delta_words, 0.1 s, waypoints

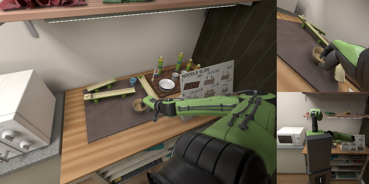R 43 582 439, -16 96 22, -56 -27 78, 16, tips 15 31 124, 24 62 126, 6 62 125, -10 40 66. Base. Head -40 45. Camera 644, 0 70 71, 100 0 0

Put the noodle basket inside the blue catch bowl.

R right 1 down 8 away 1 ccw 3 open 1t500500500i500500500m500500500r500500500 B499500500 E497498
